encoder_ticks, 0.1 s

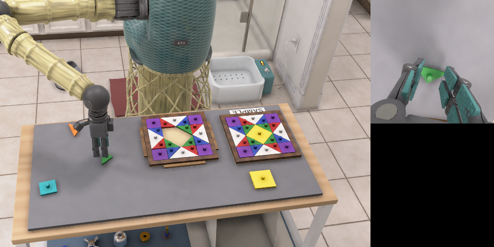R joints 120 65 52 119 95 75 -36, 626 -359 907, 0 0 -100, -100 10 0, 40. Torso joints 614. Base. Camera 1801 -341 2124, -71 17 -68, 18 98 6
3408,2791,2637,3399,3133,2901,1642,40,614,0,0,2048

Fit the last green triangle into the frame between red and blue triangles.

3402,2789,2635,3397,3129,2893,1642,30,614,0,0,2048
